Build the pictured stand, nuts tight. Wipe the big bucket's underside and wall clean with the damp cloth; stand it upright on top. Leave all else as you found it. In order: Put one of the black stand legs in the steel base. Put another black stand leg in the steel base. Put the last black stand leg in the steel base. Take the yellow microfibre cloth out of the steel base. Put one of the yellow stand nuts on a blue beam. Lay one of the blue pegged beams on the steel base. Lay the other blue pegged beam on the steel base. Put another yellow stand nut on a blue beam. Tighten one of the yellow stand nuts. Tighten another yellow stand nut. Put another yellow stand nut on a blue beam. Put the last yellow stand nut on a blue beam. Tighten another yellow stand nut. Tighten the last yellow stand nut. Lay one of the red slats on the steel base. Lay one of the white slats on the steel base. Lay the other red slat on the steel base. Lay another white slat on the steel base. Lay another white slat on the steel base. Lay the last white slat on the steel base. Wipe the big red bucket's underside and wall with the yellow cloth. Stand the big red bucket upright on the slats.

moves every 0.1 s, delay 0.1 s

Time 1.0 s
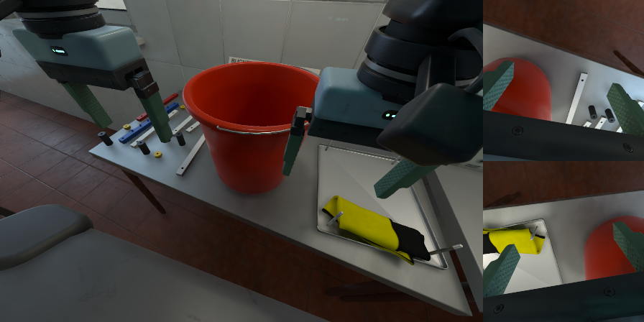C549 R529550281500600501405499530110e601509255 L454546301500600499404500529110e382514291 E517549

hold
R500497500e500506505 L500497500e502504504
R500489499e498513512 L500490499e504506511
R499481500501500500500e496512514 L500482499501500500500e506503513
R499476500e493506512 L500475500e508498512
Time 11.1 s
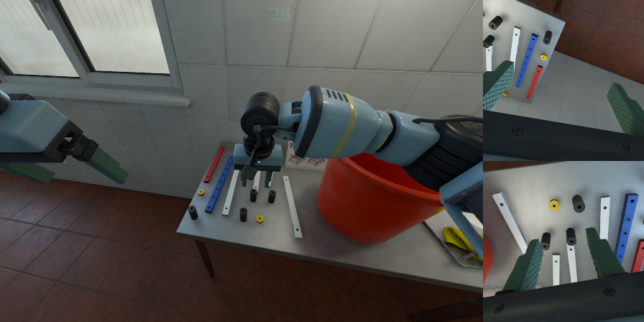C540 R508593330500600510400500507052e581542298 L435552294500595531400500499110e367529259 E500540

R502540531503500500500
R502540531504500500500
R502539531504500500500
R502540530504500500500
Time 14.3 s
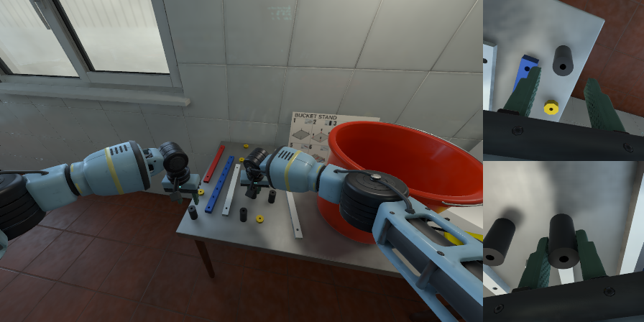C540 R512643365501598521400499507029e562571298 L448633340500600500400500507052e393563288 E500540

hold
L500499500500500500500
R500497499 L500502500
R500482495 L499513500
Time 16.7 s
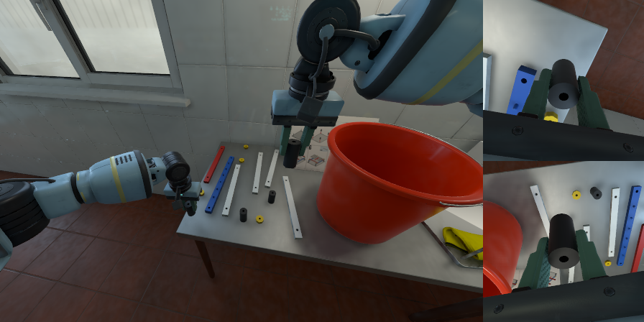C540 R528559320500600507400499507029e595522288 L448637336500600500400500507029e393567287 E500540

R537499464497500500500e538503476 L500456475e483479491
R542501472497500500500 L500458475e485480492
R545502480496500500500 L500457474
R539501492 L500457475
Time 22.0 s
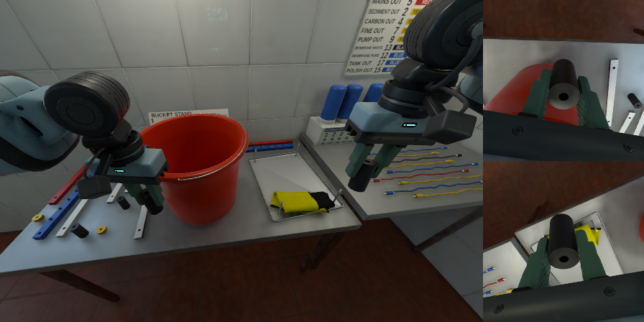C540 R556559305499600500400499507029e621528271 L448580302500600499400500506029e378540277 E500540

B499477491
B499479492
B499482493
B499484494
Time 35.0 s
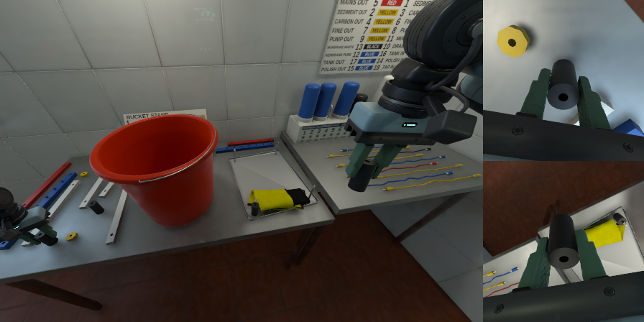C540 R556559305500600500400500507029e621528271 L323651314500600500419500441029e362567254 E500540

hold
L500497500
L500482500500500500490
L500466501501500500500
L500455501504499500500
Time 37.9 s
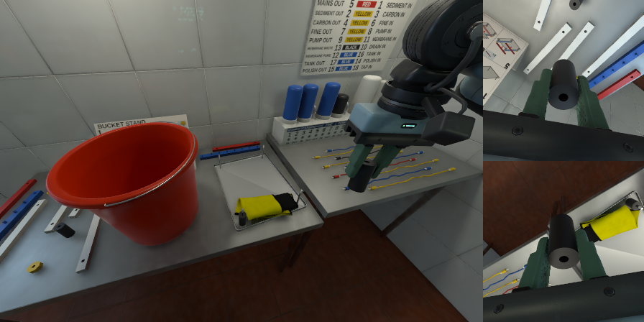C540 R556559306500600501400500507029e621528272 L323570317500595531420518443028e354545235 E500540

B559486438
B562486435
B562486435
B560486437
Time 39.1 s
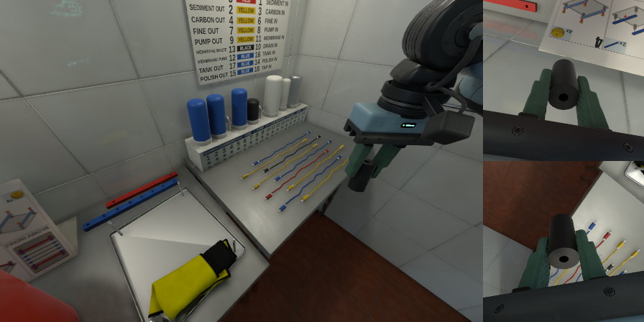C540 R556559306499600500400499507029e621528271 L323570316499595530420517443028e354545235 E500540

hold
hold
hold
hold
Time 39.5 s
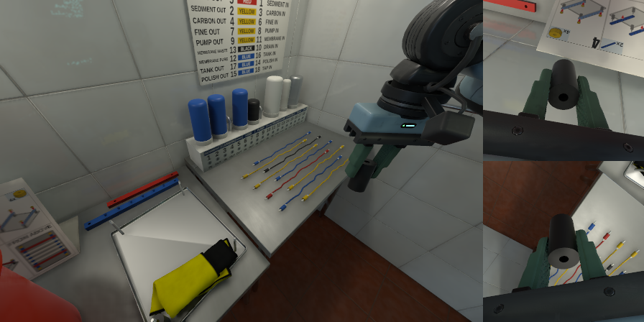C540 R556559306500600500400500507029e621528271 L323570316500595530420518443028e354545235 E500540

hold
L514507507499499500500
L529515516497499500500
L538520521496499500500
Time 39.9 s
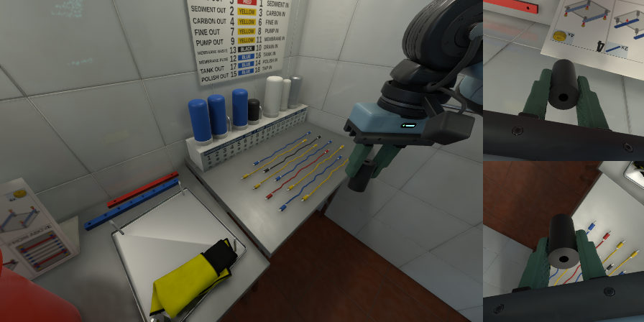C540 R556559306500600500400500507029e621528272 L327572319499596529420517442028e354545235 E500540

L540520521497498499500
L541521521497498499500
L540521521497499499500
L540521522496499499500
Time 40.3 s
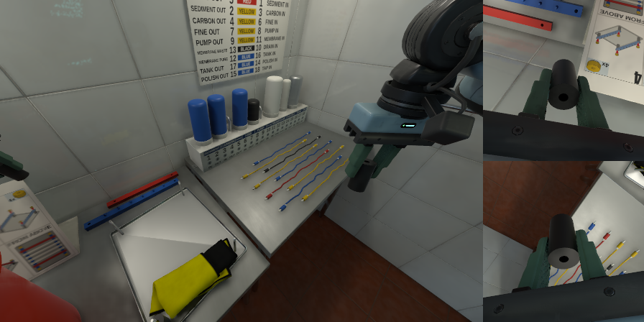C540 R556559306500600500400500507029e621528271 L343580327499597525422515440028e355547240 E500540

L541521522496498500500
L541521522497498500500e509500522
L541521521497498499500
L541520521497498499500
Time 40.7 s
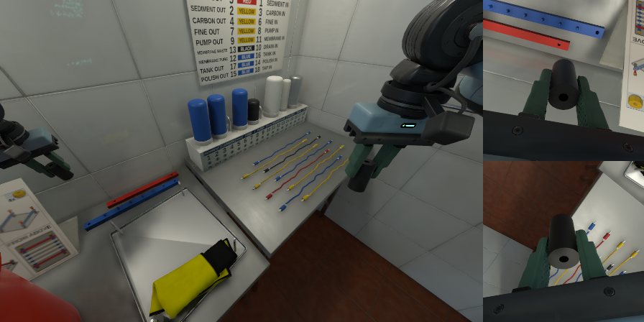C540 R556559306500600500400500507029e621528271 L363591338499598519424511437028e359548250 E500540

L541521522496499500500
L541521522496499500500
L540521521497498499500
L541521521497498499500
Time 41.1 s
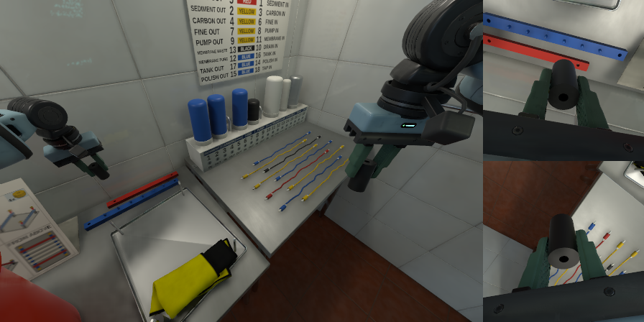C540 R556559306500600500400500507029e621528271 L381600347499599513425508434028e366550263 E500540

L541521522497498500500e526504531
L541520522497498500500e529504531
L541520521497499499500e531507530
L541521521497499499500e534509529
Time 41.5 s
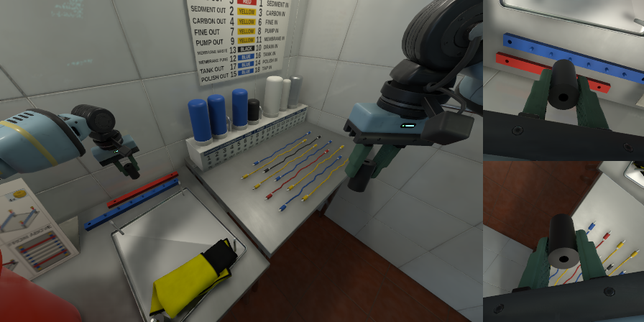C540 R556559306500600500400500507029e621528271 L399609357500600508427505432028e377553277 E500540

L540521521497498500500e539509530
L540520521497498500500
L540520521497498500500
L534518518497499500500
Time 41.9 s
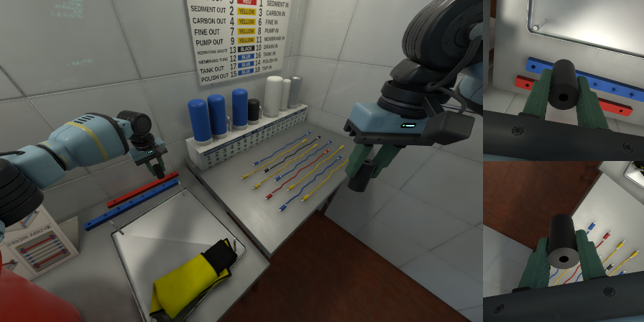C540 R556559306500600500400500507029e621528271 L414618365500600503429502430028e394557290 E500540

L526513514498499500500
L514507507
hold
hold
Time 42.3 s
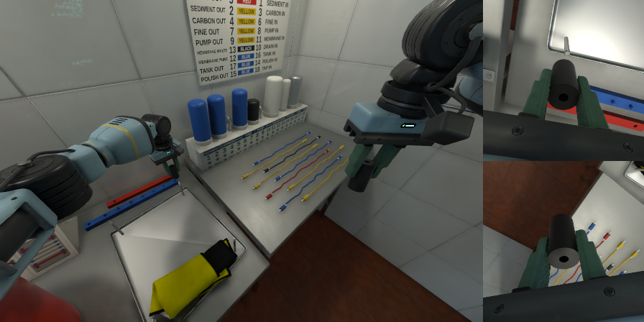C540 R556559306500600500400499507029e621528271 L426624371500600499430500429028e411560297 E500540

hold
L506501495
L511504489
L508507491
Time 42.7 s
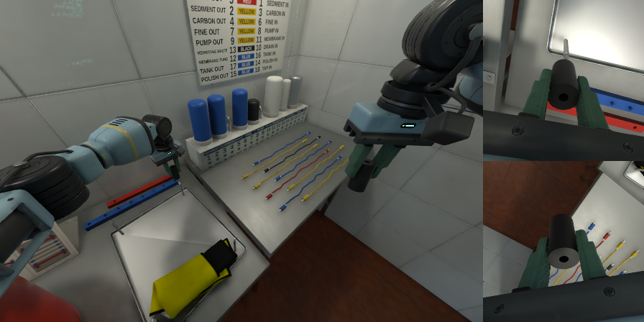C540 R556559306499600500400499507029e621528271 L428624370500600500430500429028e409560296 E500540

L503509496500500500500
L501510499
L501510500
L501506500
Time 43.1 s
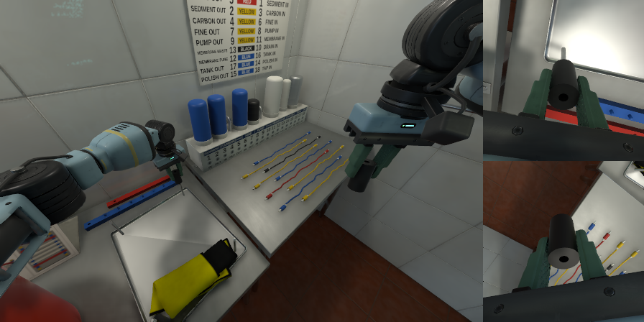C540 R556559306500600500400500507029e621528271 L429627368500600500430500429028e407562295 E500540

hold
hold
L499517500
L500535500
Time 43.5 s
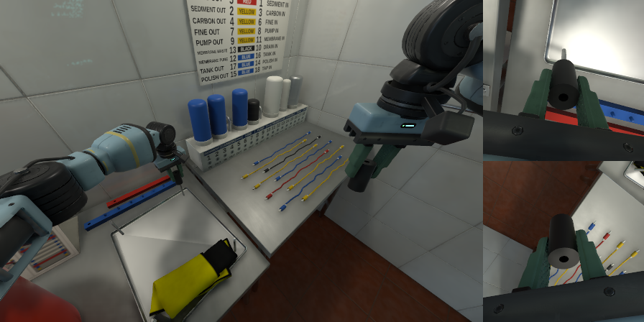C540 R556559306500600500400500507029e621528271 L429630368500600500430500429028e408563295 E500540

L500543500e513518501
L500539500e515516501
L500530500
L500521500501500500516
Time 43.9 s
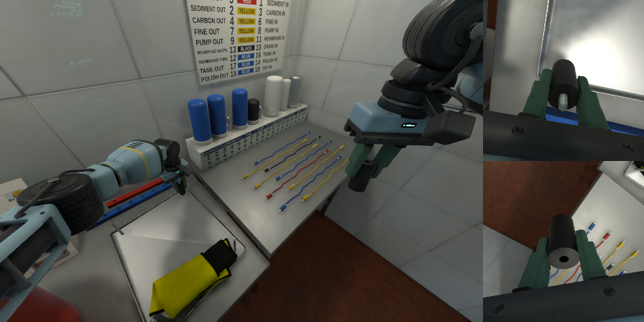C540 R556559306500600500400500507029e621528271 L429645368500600499430500429028e413570295 E500540

L500511499
L500503500500500500500
hold
L500497500
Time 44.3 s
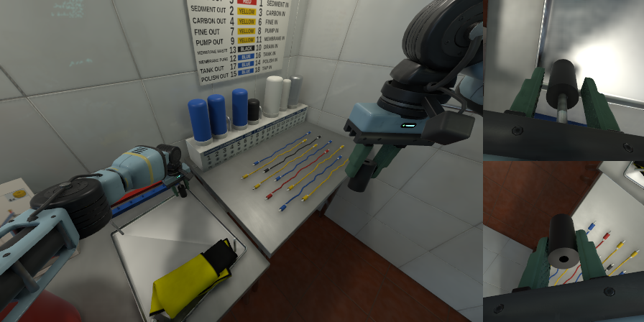C540 R556559306500600500400500507029e621528271 L429651368500600500430500429044e416574295 E500540

L500480499
L500462497
L500452489
L501452480e462474490
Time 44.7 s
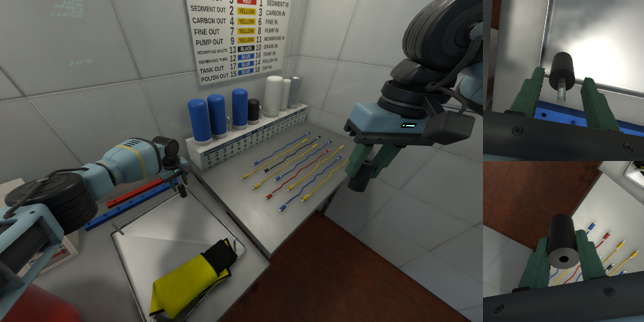C540 R556559306499600500400499507029e621528271 L429640367500600500430500429044e410569295 E500540

L501451476e464473488
L502451474e469475488
L502453474e474478488
L502452474e478478488
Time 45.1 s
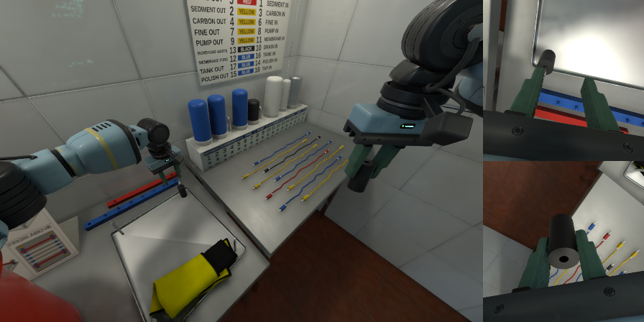C540 R556560306499600500400499507029e621528271 L430619356500600501430500429044e395558290 E500540

L502452474
L502452475
L502452475
L502452474
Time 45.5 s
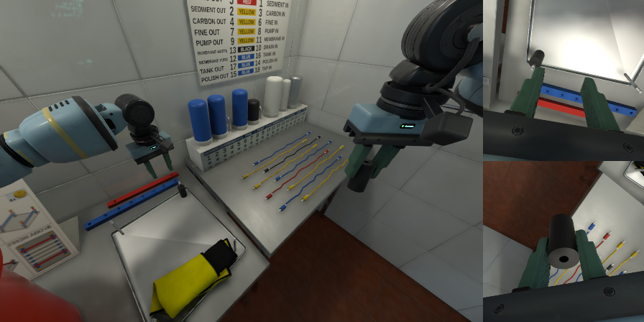C540 R556560306499600500400499507029e621528271 L431598345500600501430500429044e386549284 E500540

L502452474e491478491
L502452474e493476491
L502452475e495478492
L502453476e496471490
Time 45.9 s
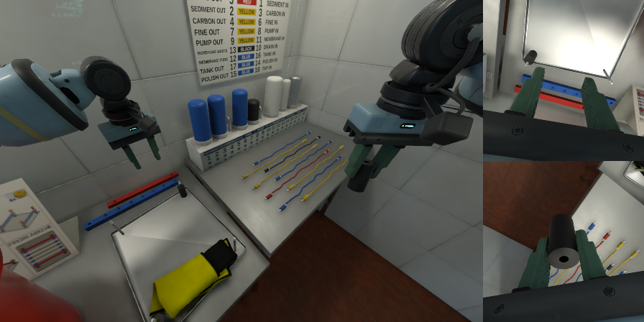C540 R556560306500600500400499507029e621528271 L432577334500600501430500428044e381540280 E500540

L502460478e497472491
Re500499499 L502467483499500500500e499474491
L501484491e501484495
hold
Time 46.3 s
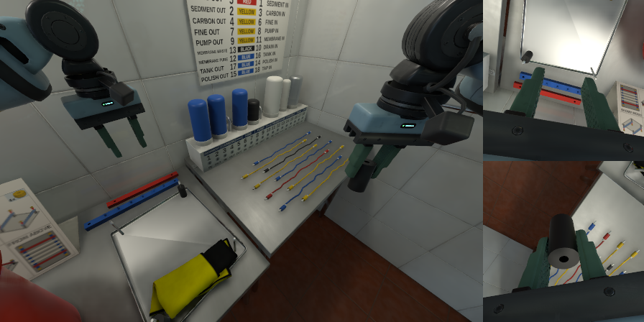C540 R556559306500600500400500507029e621528271 L432560325500600500430500428044e379528275 E500540

hold
hold
B499500501
B495502509
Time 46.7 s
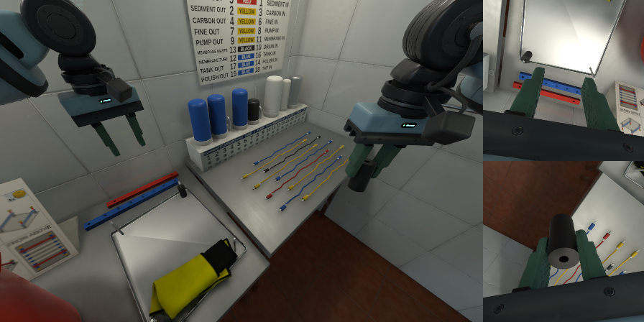C540 R556559306500600500400500507029e621528271 L433560325500600499430499428044e380527275 E500540

B488505525
B480509542
B473511555
B469512562
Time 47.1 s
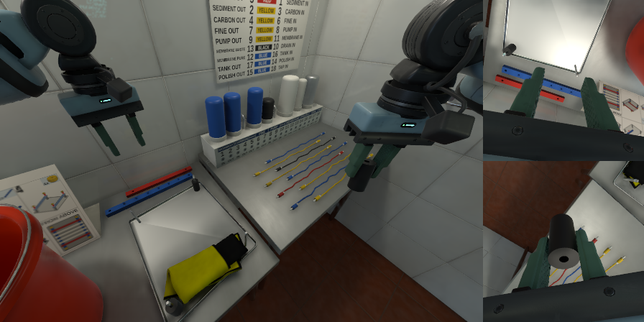C540 R556559306499600500400499507029e623528269 L432560325500600499430499428044e382527278 E500540

B468513565
B470512561
B474510553
B481507540
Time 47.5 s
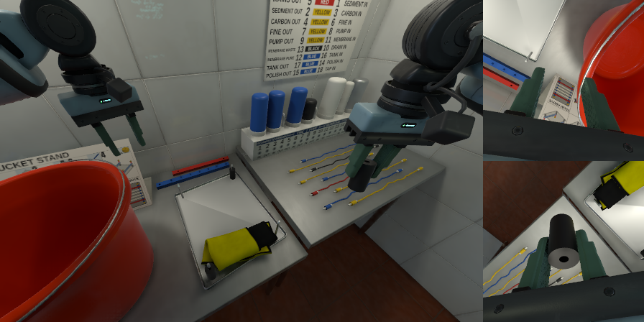C540 R556559306500600500400500507029e621528271 L433560325500600500430500428044e380527275 E500540

L501500501 B489504523
B497503510
B504506513
B508513527
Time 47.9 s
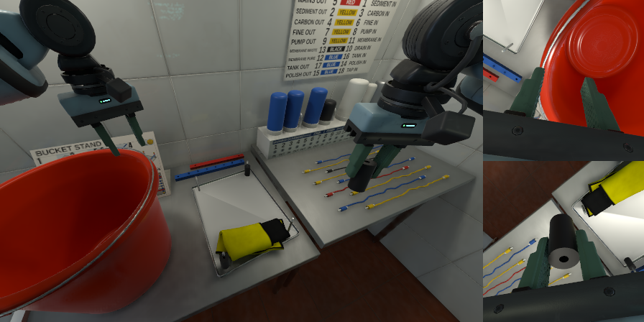C540 R556559306500600501400500507029e621528272 L432560325500600500430500428044e379527275 E500540

B510522544
B511528556
B513531563
B513532564
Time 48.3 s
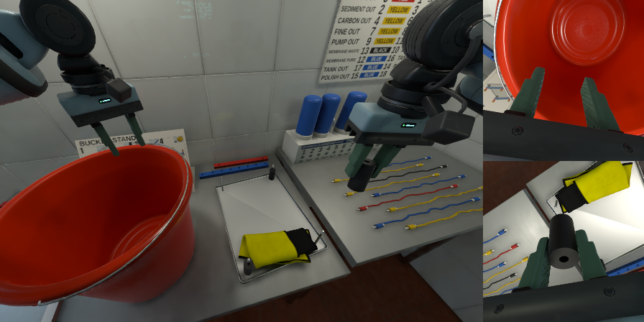C540 R556559306499600500400499507029e625528267 L432560325500600499430499428044e383527277 E500540

B512530560
B510525552
B508518539
B505510523
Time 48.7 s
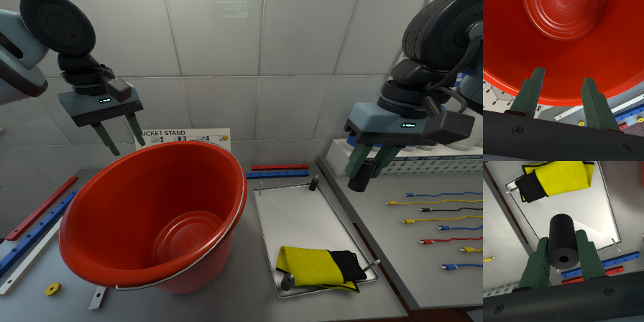C540 R556559305500600500400500507029e624528268 L433560325500600499430500428044e382527276 E500540

hold
hold
hold
hold
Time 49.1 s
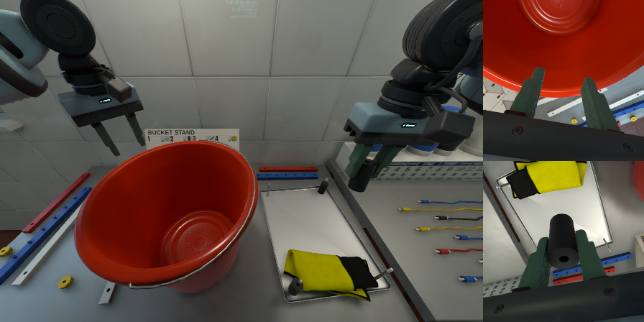C540 R556559306499600500400499507029e621528271 L432560325500600499430499428044e379527275 E500540

hold
hold
hold
hold
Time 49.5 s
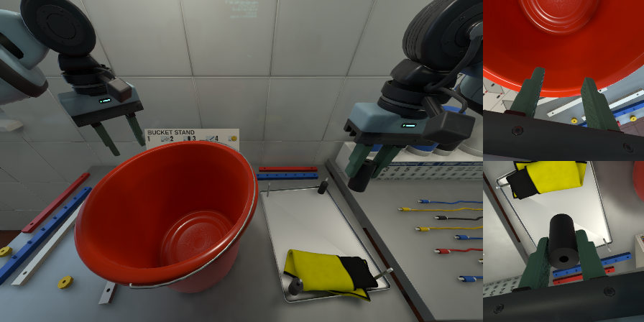C540 R556559306500600500400500507029e621528271 L432560325500600499430499428044e380527275 E500540

hold
hold
R493512512501499500500
R486524524502498500500
R482530530503498500500
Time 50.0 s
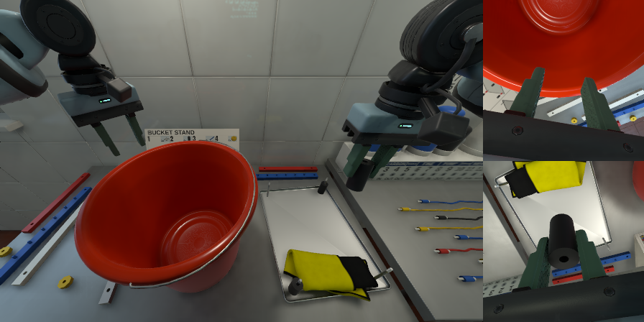C540 R556560306499600501400499507029e620529273 L432560325500600499430499428044e380527275 E500540

R481532533504498500500
R480534534504497500500
R480533533504497501500e481511518
R480533533504497501500
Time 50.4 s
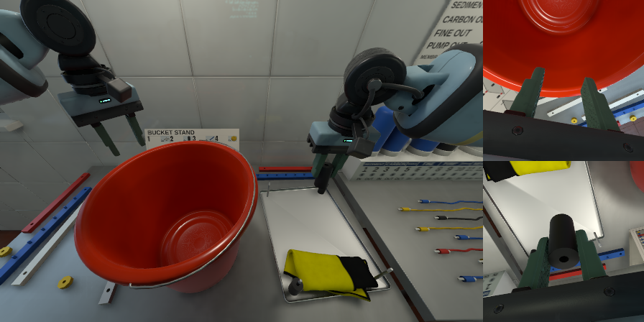C540 R547575322500600505400500503029e613534281 L432560325500600499430499428044e380527275 E500540

R480533534504497500500
R480534534504498500500
R480534534504498500500
R480533534504497500500
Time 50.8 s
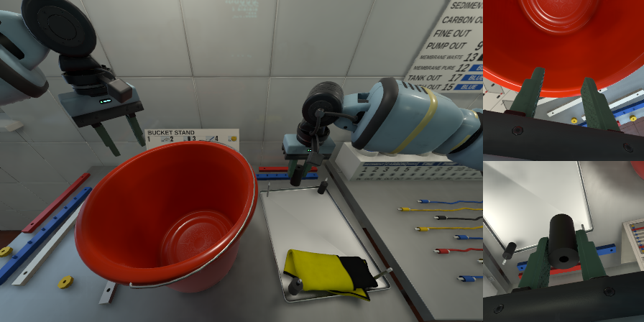C540 R538590336499600510400499499029e603540289 L432560325500600499430499428044e380527275 E500540

R480533534504497500500
R480533534504497501500
R480533534505497501500
R481533533505498500500
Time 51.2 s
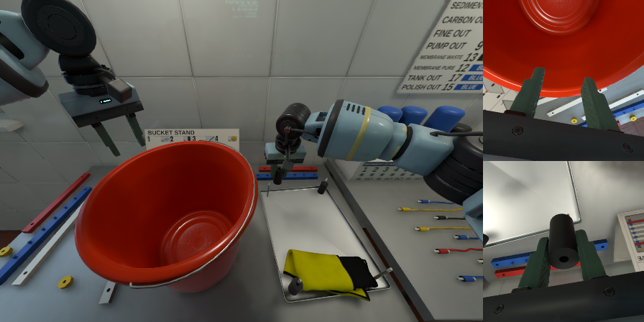C540 R529605351499599514400499494029e590548296 L432560325500600499430499428044e380527275 E500540

R481532532504498500500
R483528528503498500500
R487521522503498500500
R493511513
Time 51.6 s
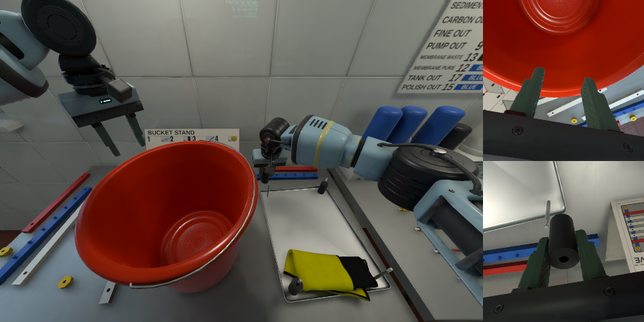C540 R521619365498598519400500491029e576556300 L432560325500600499430499428044e380527275 E500540

hold
hold
hold
R513501501
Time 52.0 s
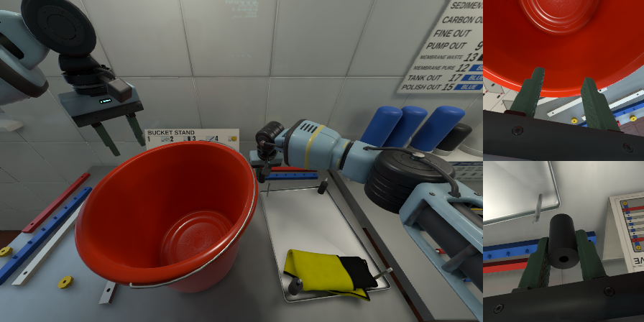C540 R520622368498598521400500490029e572558300 L432560325500600499430499428044e379527275 E500540

R525503502
R524506502500500501500
R513508501
R505511500
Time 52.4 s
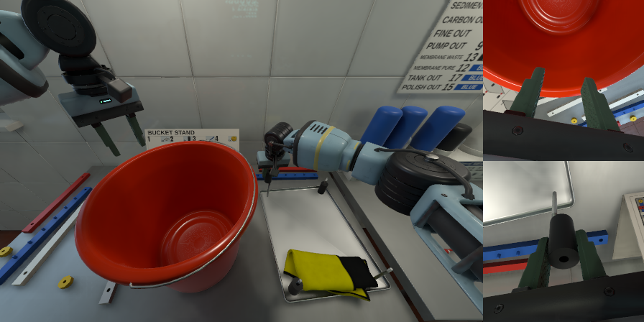C540 R527623369497598521400499490029e578559299 L432560325500600499430499428044e379527275 E500540

R501512500
R500508500
hold
hold
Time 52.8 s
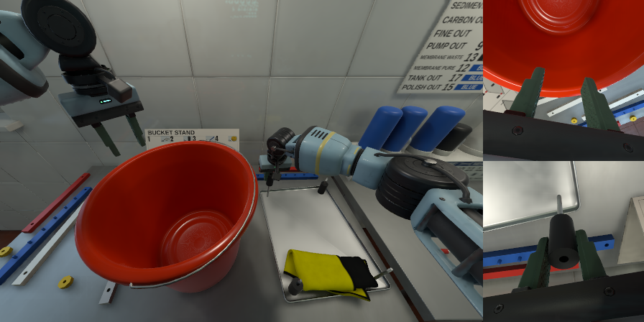C540 R529628369497598521400499490029e578561299 L432560325500600499430499428044e380527275 E500540

hold
R500517500 L481507501500500500508
R500534500 L462514501
R499542500 L452519501
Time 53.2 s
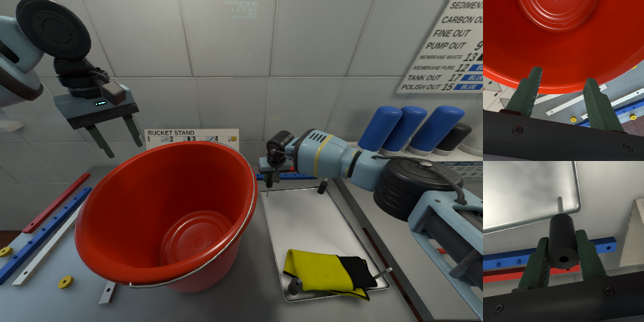C540 R528630369497598521400499490030e577562299 L429561326500600500430499429049e378528274 E500540

R499538501 L451521501
R499531500 L452525499
R499522500 L455529497
R499511500 L459535495e482514476
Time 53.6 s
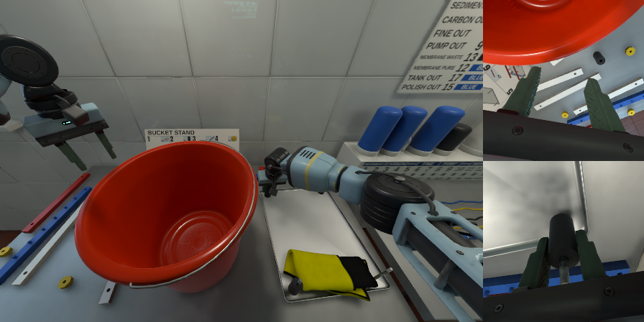C540 R528648369497598521400499490029e573571298 L406572325500600499430500428052e368536264 E500540

R499503500500500500515 L464540493
L470544491
R500501500 L473546489
L476547488500499501500
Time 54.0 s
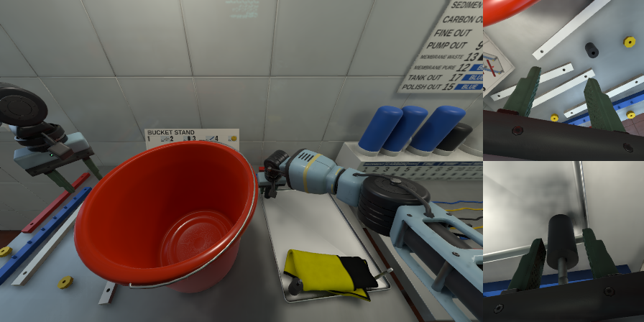C540 R528649369497598521400499490044e572573297 L391590321500600499430499429052e361543253 E500540

L478548488
L479548488
L479548487
L480548487
